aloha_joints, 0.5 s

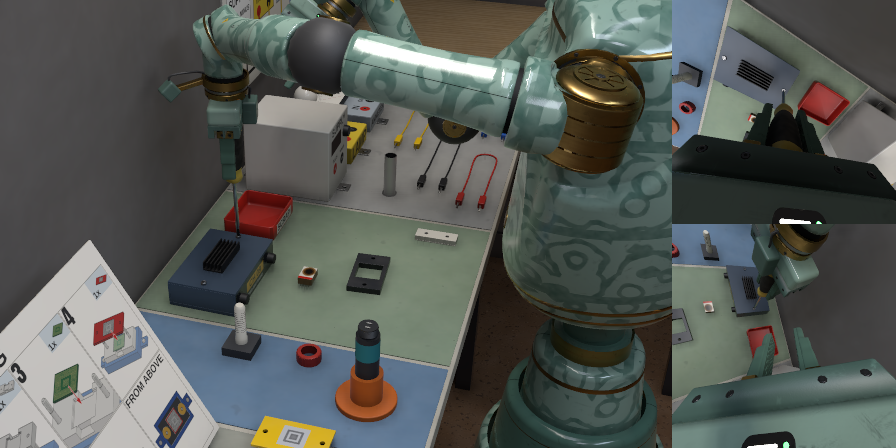R joints 44 -7 -4 113 144 148 49, 535 -90 280, 49 48 -72, 84 -6 54, 28. L joints 105 2 -117 55 139 -88 88, 578 39 176, 0 0 -100, 26 -97 0, 32. Torso joints 361. Base. Camera 55 1294 900, 23 -82 -52, -96 -27 1
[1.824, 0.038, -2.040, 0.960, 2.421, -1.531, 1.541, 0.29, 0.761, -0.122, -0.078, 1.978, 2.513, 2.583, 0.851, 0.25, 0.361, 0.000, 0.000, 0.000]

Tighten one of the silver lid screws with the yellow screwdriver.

[1.773, 0.037, -1.959, 0.933, 2.351, -1.583, 1.193, 0.00, 0.762, -0.124, -0.077, 1.973, 2.513, 2.580, 0.851, 0.25, 0.361, 0.000, 0.000, 0.000]
